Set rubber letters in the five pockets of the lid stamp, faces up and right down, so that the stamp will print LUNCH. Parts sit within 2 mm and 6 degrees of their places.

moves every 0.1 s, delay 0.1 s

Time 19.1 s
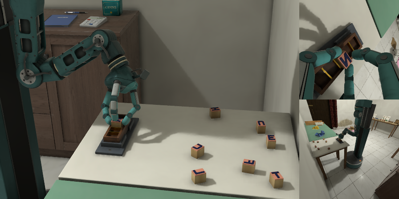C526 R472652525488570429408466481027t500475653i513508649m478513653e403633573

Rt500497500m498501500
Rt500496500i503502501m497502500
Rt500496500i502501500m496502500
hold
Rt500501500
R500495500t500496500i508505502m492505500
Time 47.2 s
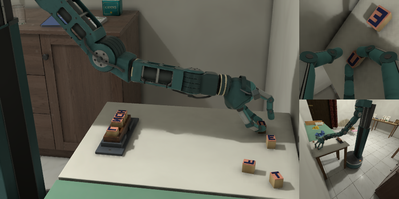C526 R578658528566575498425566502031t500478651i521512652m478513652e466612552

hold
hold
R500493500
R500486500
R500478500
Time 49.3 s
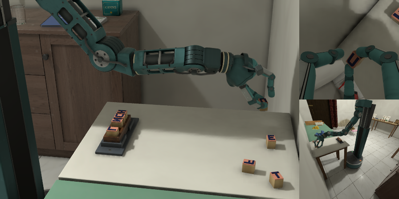C526 R580644538566575502425566498029t500480650i521512652m479512652e465614556

B500500517
B500500517
B500500517
B500500515
B500500514
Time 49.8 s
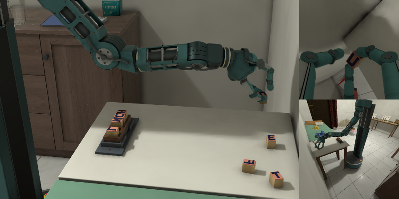C526 R582644550566575506425566493029t500480650i521512652m479512652e467614560

B500500511
B500500509
B500500506
hold
B500500503
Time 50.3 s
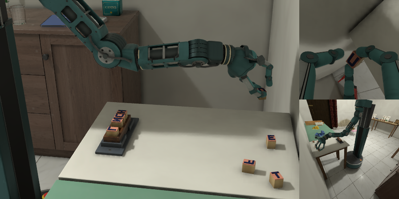C526 R583644556565575508425566491029t500480650i521512652m479512652e467614563

B500500509
B500500519
B500500530
R501499502 B500500539
B500500547
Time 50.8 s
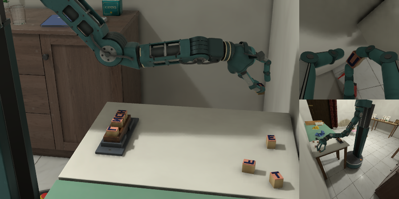C526 R584644568565575512426566486029t500480650i521512652m479512652e468614567

B500500555
B500500563
R499500501 B500500569
B500500575
B500500579
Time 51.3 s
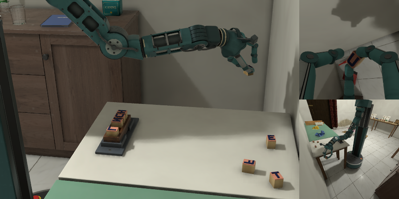C526 R581644609561575526431566470029t500480650i521512652m479512652e469614582

R500500501 B500500583
B500500585
B500500587
B500500585
B500500584
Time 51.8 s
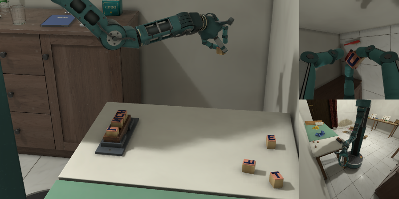C526 R563644664550575542443566451029t500480650i521512652m479512652e464614604

B500500583
B500500580
B500500574
B500500568
R501500499 B500500562
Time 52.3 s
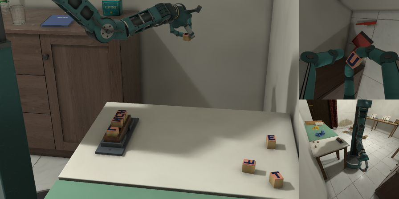C526 R532644708536575555459566437029t500480650i521512652m479512652e453614623

B500500555
B500500546
R500499499 B500500537
B500500528
R501500499 B500500519
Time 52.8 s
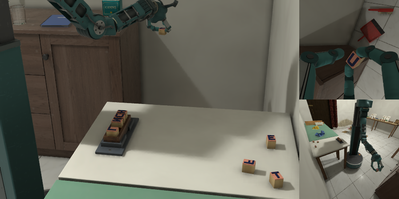C526 R508644730527575560470566431029t500480650i521512652m479512652e444614633

hold
R502500499 B500500502
B500500501
B500500503
B500500505
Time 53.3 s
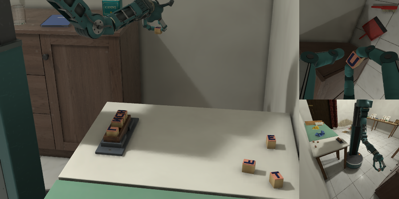C526 R505644732525575561472566430029t500480650i521512652m479512652e442613635

B500500507
B500500509
B500500510
B500500511
B500500512
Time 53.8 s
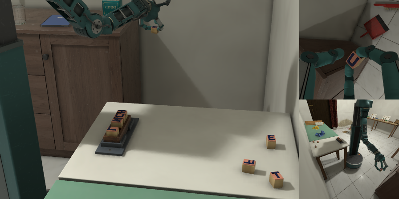C526 R500644735523575562474566429029t500480650i521512652m479512652e441613636

B500500514
B500500515
B500500516
B500500516
B500500517
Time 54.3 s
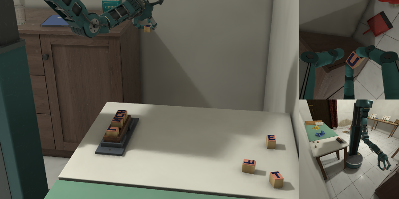C526 R492644741520575563478566428029t500480650i521512652m479512652e438613639

B500500518
B500500518
B500500519
B500500519
B500500519
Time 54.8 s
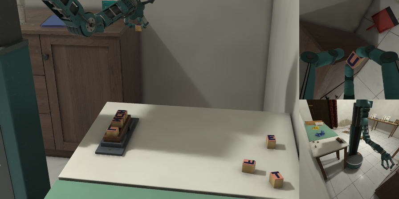C526 R481644747516575564482566427029t500480650i521512652m479512652e434613641

B500500518
B500500518
B500500518
B500500517
B500500516
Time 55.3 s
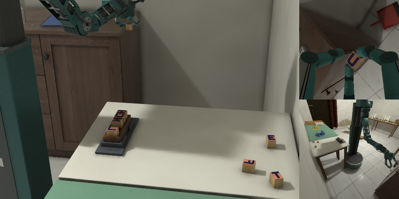C526 R470644752512575565487566426029t500480650i521512652m479512652e429613644

B500500516
B500500515
B500500514
B500500513
B500500512
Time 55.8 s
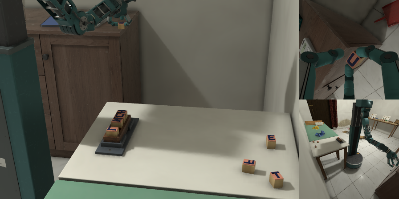C526 R460644756508575565491566425029t500480650i521512652m479512652e426613646

B500500510
B500500508
B500500507
B500500506
B500500504
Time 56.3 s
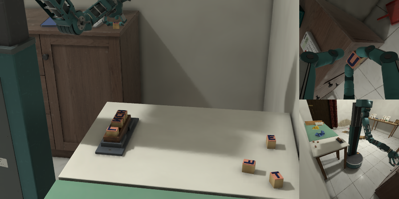C526 R455644758506575566494566425029t500480650i521512652m479512652e423613647

B500500503
hold
hold
hold
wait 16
B497500499
